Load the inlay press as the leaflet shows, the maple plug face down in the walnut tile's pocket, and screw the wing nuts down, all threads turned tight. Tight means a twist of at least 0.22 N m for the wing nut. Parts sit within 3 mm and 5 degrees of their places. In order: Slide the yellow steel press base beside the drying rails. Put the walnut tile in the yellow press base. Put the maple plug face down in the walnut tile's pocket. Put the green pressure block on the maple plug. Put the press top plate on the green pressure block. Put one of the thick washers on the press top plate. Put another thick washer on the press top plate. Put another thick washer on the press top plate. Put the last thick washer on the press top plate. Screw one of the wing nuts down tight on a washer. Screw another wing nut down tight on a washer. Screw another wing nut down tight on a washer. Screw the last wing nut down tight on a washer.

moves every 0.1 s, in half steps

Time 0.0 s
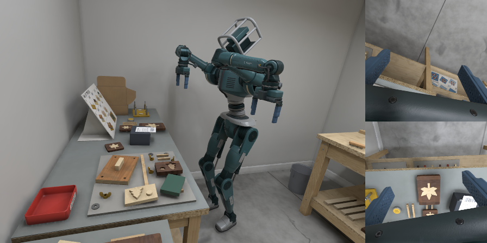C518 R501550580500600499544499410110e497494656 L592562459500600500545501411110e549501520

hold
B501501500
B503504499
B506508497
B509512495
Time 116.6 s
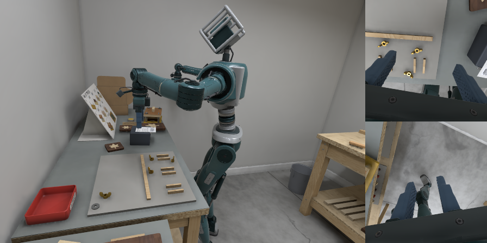C518 R492578665500600500564500577034e566535670 L453578463499600500486500599092e506532411

hold
hold
L494514472500486500485
L487530440500472500470
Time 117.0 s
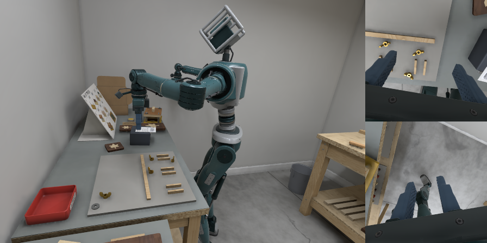C518 R492578665500600500564500577034e566535670 L452580459499600500479500598086e507532411

L483540418500460500500
L479546406500454500466
L477550398500450500500
L477550396498450500471
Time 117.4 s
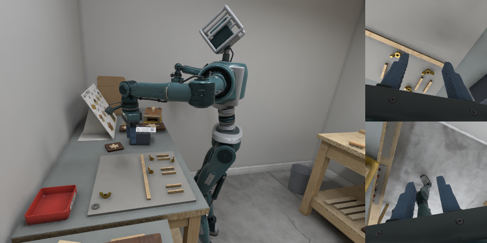C518 R492578665500600500564500577034e566535670 L447590438500600500447500585050e515529408

L477550396498450500500
L477552396498450500500
L475552396498448500500
L475550396498448500500
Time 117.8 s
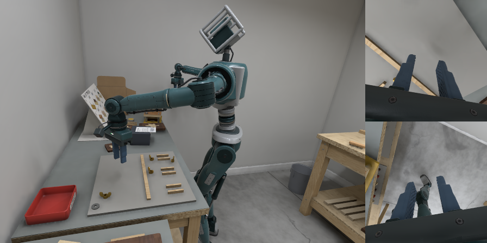C518 R492578665500600500564500577034e566535670 L443599418500600500422500563035e515529408

L475550396498450500500
L475550398498450502500
L475548404498452502500
L475544410498456500500
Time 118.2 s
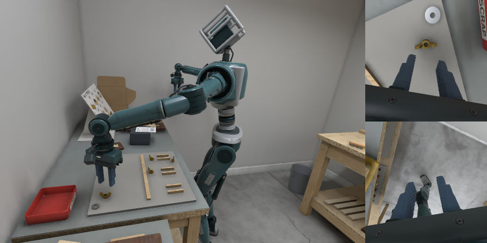C518 R492578665500600500564500577034e566535670 L437611393500600500403500525035e508535411

L477538422498464500500
L481530440498472502500
L488516468498482502500
L494504492
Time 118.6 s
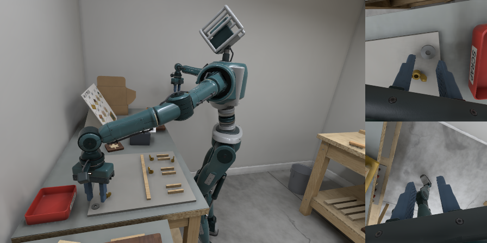C518 R492578665500600501564500577034e566535670 L435617382500600500400500507035e498543417

hold
hold
L498504494500472498500
L498506486498444498500
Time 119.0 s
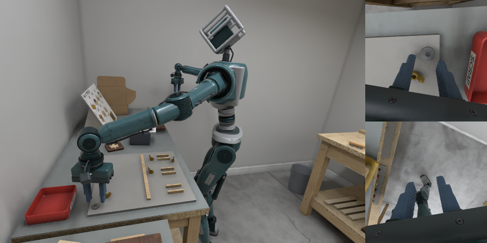C518 R492578665500600501564500577034e566535670 L435617381500600500400500492035e497544418

L496510488498434500500
L498512492498436500500
L500516496500460500500
L500518500500486500500
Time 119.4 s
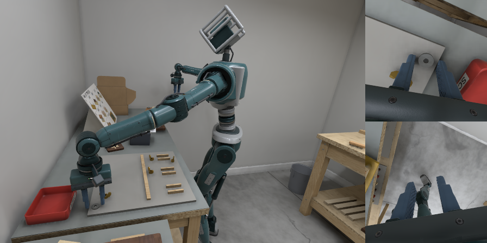C518 R492578665500600501564500577034e566535670 L435620379500600500410500457035e494546421

L500516500
L500510500500502500480
hold
hold
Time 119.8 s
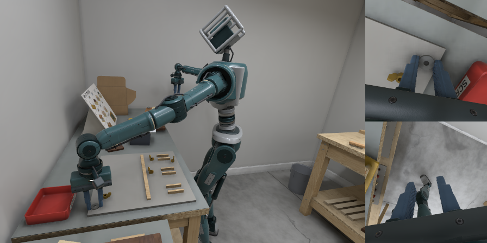C518 R492578665500600500564500577034e566535670 L434622379500600500410500457024e493547422

hold
L502500502
L502488502
L500470500
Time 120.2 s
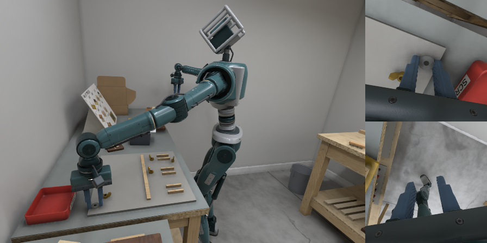C518 R492578665500600501564500577034e566535670 L435621379500600500410500457023e494547421

L500456500
L500452500
L500468500
hold
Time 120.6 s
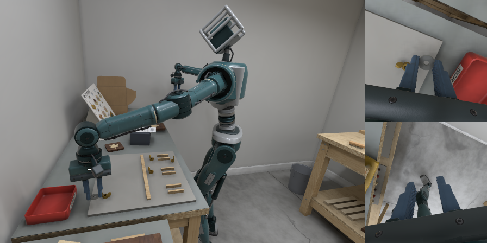C518 R492578665500600501564500577034e566535670 L435612379500600500410500457023e497542418

hold
hold
L502480522500504500500
L507462550500508500500
L515464582500510500500
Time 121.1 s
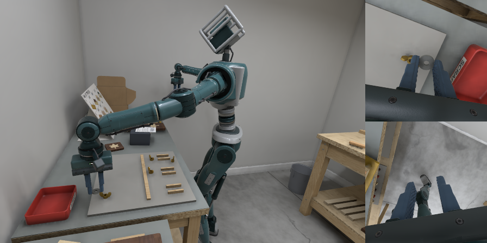C518 R492578665500600501564500577034e566535670 L435608384500600500408500460023e502539414

L519478608500512500500
L519490620502514498500
L519492626502516498500
L519494628502516500500
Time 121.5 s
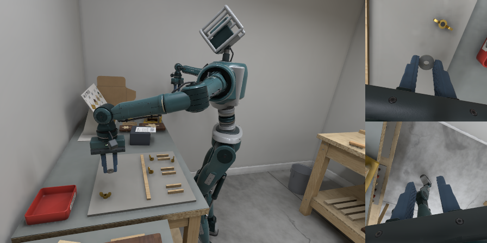C518 R492578665500600501564500577034e566535670 L438604409500600499405500470023e511533410

L517494628502514500500
L517492628502514498500
L515492628502516500500
L515494626502516500500e472514510
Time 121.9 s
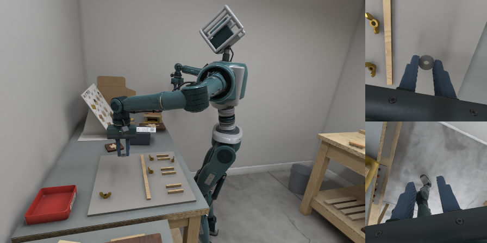C518 R492578665500600501564500577034e566535670 L442603437500600499402500481023e510533410

L517494628500516500500e462516516
L517492626500516500500
L517494624500514500500
L515494626502514500500
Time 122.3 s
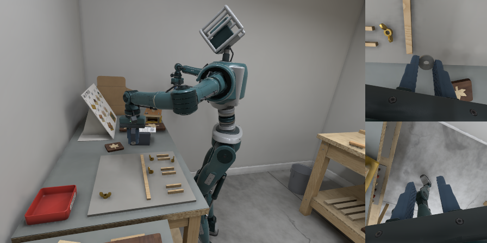C518 R492578665500600501564500577034e566535670 L446602465500600500400500492023e500538415

L515492626502516500500
L515492624500516500500
L515494624500514500500
L515494626500514500500
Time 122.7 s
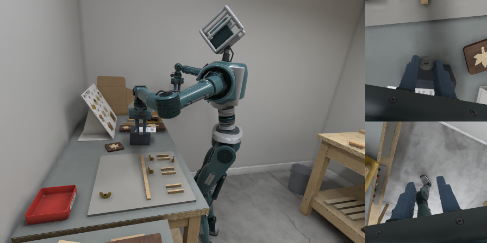C518 R492578665500600501564500577034e566535670 L449600492500600500400500503023e485546428

L517494626500516500500e431522587
L517494624502516502500
L515492624502516502500
L515494624500514500500
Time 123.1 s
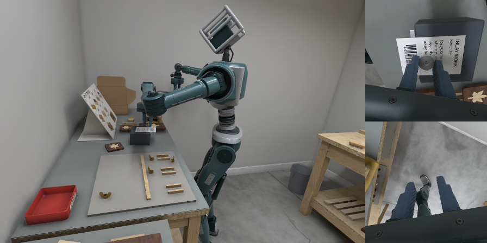C518 R492578665500600501564500577034e566535670 L453599520500600500401500515023e472551448

L515494626500514500500
L515494626502516502500
L515494626502516502500
L515494626502514502500
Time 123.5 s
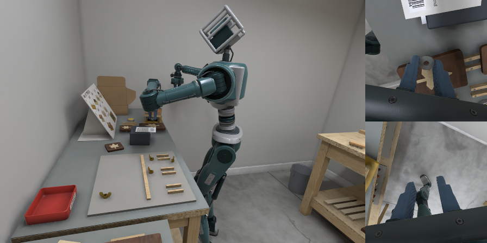C518 R492578665500600501564500577034e566535670 L456598544500600500403500525023e465553474

L515492626502514502500
L515494626500516500500
L515494624500516500500
L515498620502514502500
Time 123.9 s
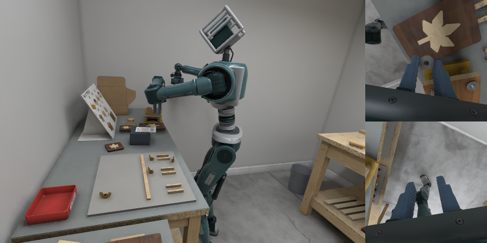C518 R492578665500600501564500577034e566535670 L460597575500600500407501537023e466550502

L513502612502514502500
L511514590502512502500
L507526566502508502500
L500520534502504500500
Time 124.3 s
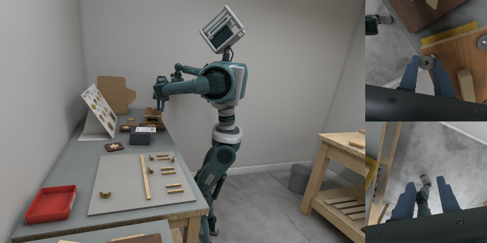C518 R492578665500600501564500577034e566535670 L463600595499600500411500545023e474548522

L498508510502502500500
hold
hold
hold
hold
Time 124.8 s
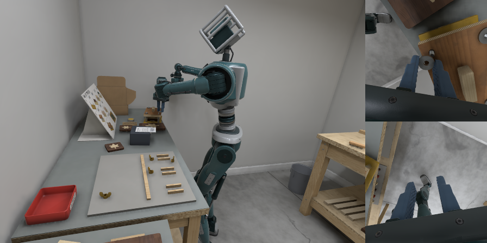C518 R492578665500600501564500577034e566535670 L463600597499600501411499545023e475548523

L490500494498496498500
L480500490496492496500
L484504492
L494508498
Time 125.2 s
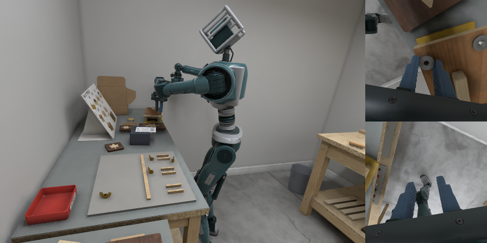C518 R492578665500600501564500577034e566535670 L460601595501600499409502542023e475548523

L500512500
L500512500
hold
L500502500
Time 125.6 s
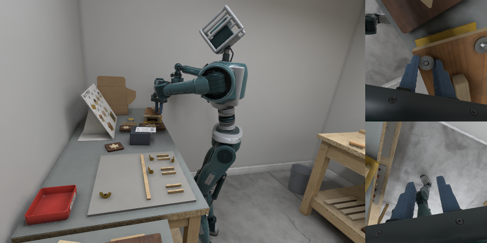C518 R492578665500600501564500577034e566535670 L460603595501600499409502542023e475549523

hold
hold
L500506500
L500510500
L500508500
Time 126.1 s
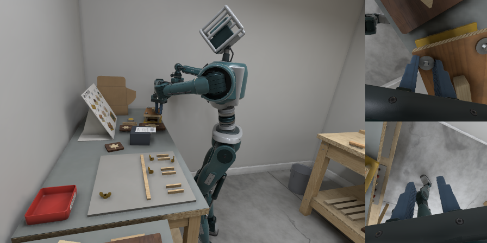C518 R492578665500600501564500577034e566535670 L460604595501600499409502542023e475549523

L500504500500498500511
hold
L500500500500500500500
hold
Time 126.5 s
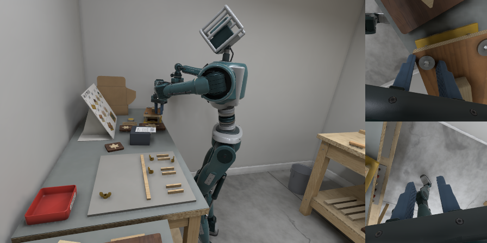C518 R492578665500600501564500577034e566535670 L460605595501600499409502542034e476550523

L498498496500500500515
L494482476
L488466452500498500500
L481470418500494500500
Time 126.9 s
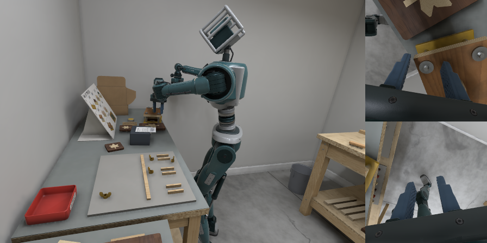C518 R492578665500600500564500577034e566535670 L459601590501600499409501541049e472549517

L475484390500492500500
L473496378500492498500
L473500376500492498500
L473502374498490498500
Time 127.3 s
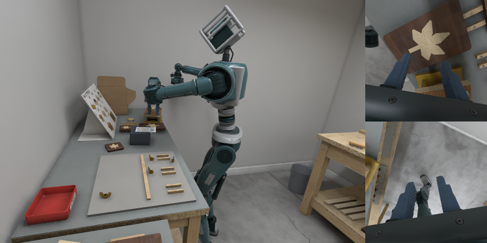C518 R492578665500600500564500577034e566535670 L453598565500600500407500536049e464551492

L473502374498490498500
L473502374498492498500
L471502376500492498500
L471502376500490498500
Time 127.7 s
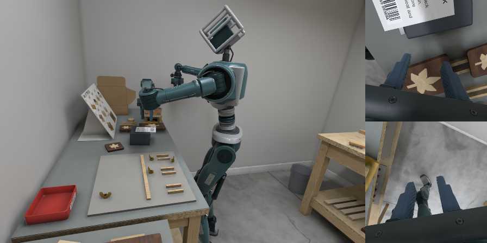C518 R492578665500600500564500577034e566535670 L446599538501600500404501529049e465551466

L473502376498490500500
L473502376498492500500
L473502378500492498500
L477504376500490498500
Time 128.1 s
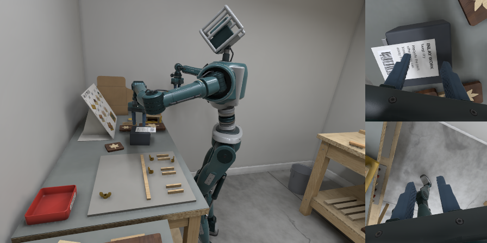C518 R492578665500600500564500577034e566535670 L440599510501600500403501522049e473548444

L481506376500490500500
L487508376500492500500
L491512374500492500500
L495512374500490500500
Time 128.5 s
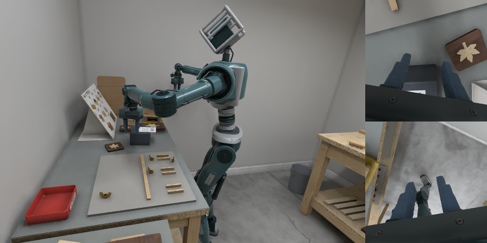C518 R492578665500600500564500577034e566535670 L437600483501600500401501516049e486545427

L499514376500490500500
L501518376500492500500
L501518376500492500500
L501516376500490500500
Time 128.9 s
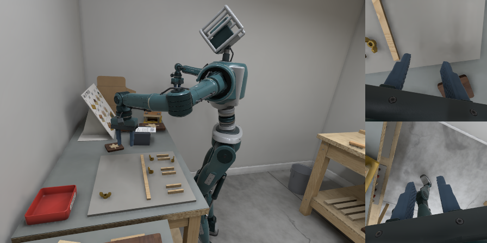C518 R492578665500600500564500577034e566535670 L437603458500600500401500510049e499539416

L501516376500490500500
L503518376500490500500
L503518374500490500500
L501516374500492500500
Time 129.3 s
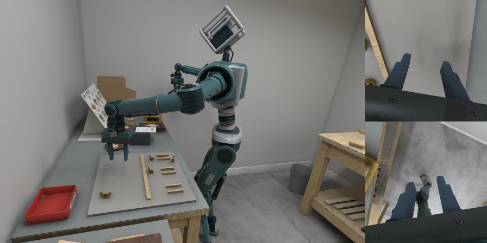C518 R492578665500600500564500577034e566535670 L437607427500600500400500502049e507535411

L501516376498492500500
L501516382498492500500
L501514388500492500500
L499512406500492500500
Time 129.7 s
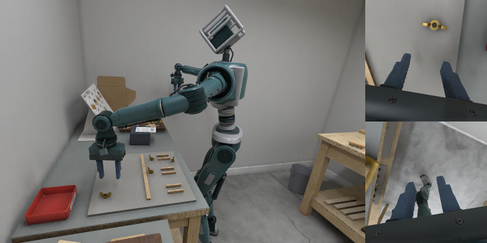C518 R492578665500600500564500577034e566535670 L438610401501600500400501496049e508535411

L499510426
L500506458498498500500
hold
hold
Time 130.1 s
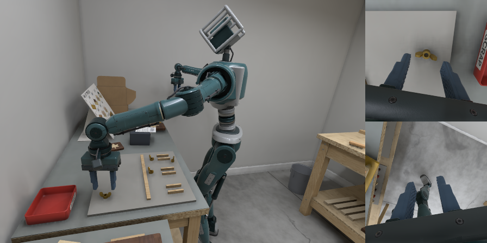C518 R492578665500600501564500577034e566535670 L438612391501600500400501494049e506537412

L500500500
L500502500
L500514498500498502500
L502526498500496504500
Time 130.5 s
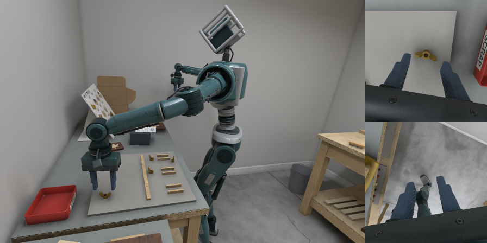C518 R492578665500600501564500577034e566535670 L438613391500600500400500493049e506537412

L502530498
L500528500
L500520502
L500512502e494498502
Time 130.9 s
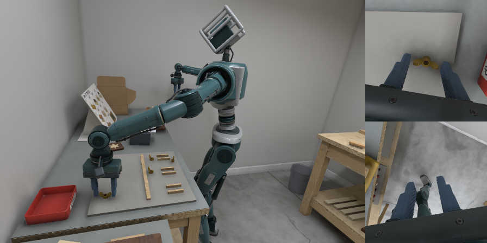C518 R492578665500600501564500577034e566535670 L438618390499600500400499492049e505539412

hold
hold
hold
L500500500500500500480
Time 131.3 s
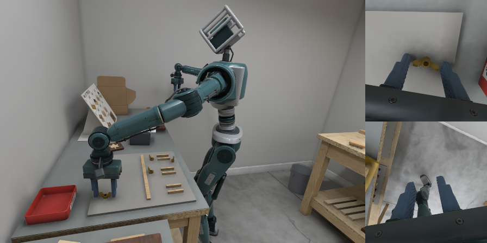C518 R492578665500600501564500577034e566535670 L438619391499600500400499492049e505539413

hold
hold
hold
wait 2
L500492500
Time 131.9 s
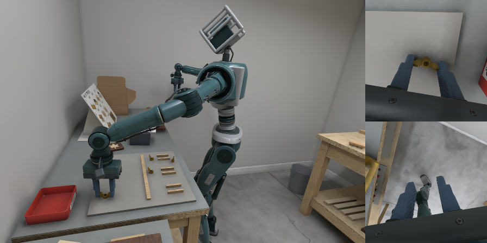C518 R492578665500600501564500577034e566535670 L438619390499600500400499492038e505539413

L500476500
L500460498
L500450498
L500458500
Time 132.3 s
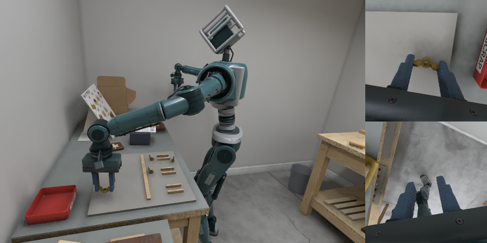C518 R492578665500600501564500577034e566535670 L438613390499600500400499492038e507536411

L500480502
hold
hold
hold
hold
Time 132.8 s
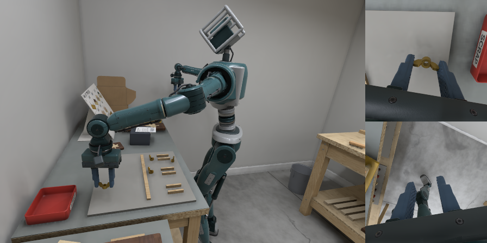C518 R492578665500600501564500577034e566535670 L438609391499600500400499492038e508535411

L502480524500502500500
L505460552500506500500
L511462584500510500500
L513476610500512498500
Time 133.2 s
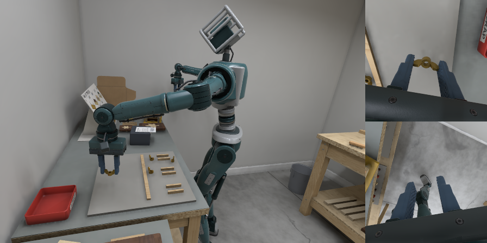C518 R492578665500600501564500577034e566535670 L439603401499600500400499496038e512532409

L515486624500512498500
L515492628500512498500
L515494628500512498500
L515494628502512498500
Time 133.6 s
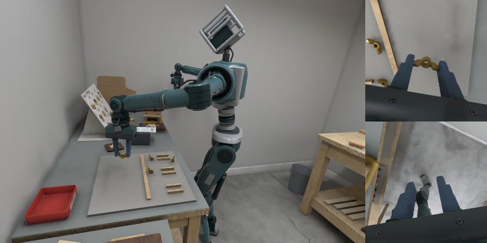C518 R492578665500600501564500577034e566535670 L442601429500600499400500505038e512531409

L513492628502512500500
L513492628500512500500
L513492626500512500500
L513492626500512500500e444528531
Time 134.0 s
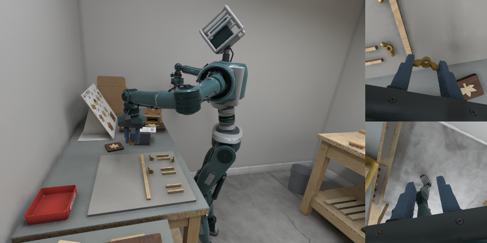C518 R492578665500600501564500577034e566535670 L445600457500600499401500514038e504536413

L513492626500512500500e436526539
L513492626500512500500
L513492626500512498500
L513492626500512498500
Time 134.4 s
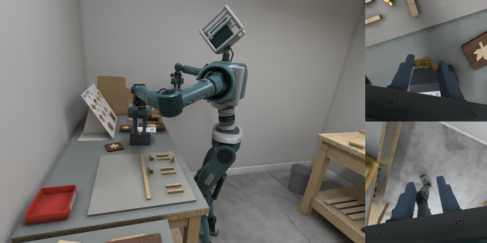C518 R492578665500600501564500577034e566535670 L448598485500600499403501523038e489543423

L513492628500514500500
L513492628500514500500
L513494626502512500500e435518599
L513494626502512500500
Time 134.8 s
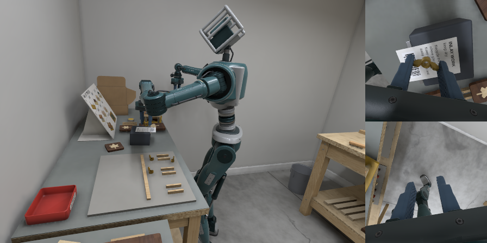C518 R492578665500600501564500577034e566535670 L452597516501600499406501533038e474549443

L513492626500512500500
L513492626500512502500
L513494626500512502500
L513492628502512500500
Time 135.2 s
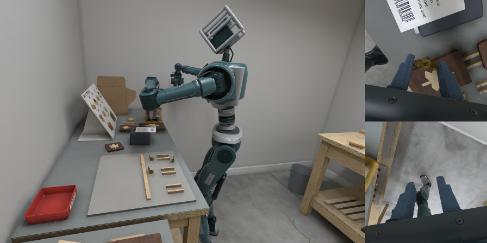C518 R492578665500600501564500577034e566535670 L455595544501600498409502542038e465551469

L513492628502512500500
L513492628500512500500
L513494626500512500500
L511494626502512502500
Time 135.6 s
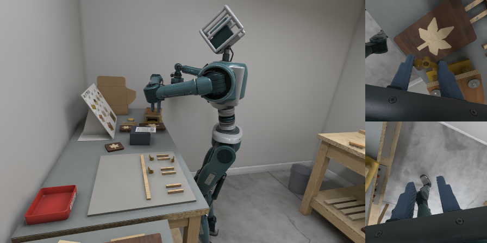C518 R492578665500600501564500577034e566535670 L458594569502600498413503549038e465549497

L511496622502512502500
L511502612502510500500
L509514590502508500500
L505526564502508502500
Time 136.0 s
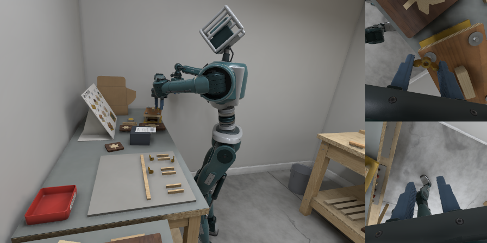C518 R492578665500600501564500577034e566535670 L461595594502600497417503556038e473545521

L500520532
hold
hold
hold
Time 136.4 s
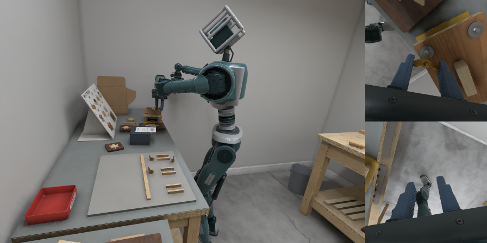C518 R492578665500600501564500577034e566535670 L461597596501600498418502557038e475545525

hold
hold
L496506494
L494510490500502498500
L496512492
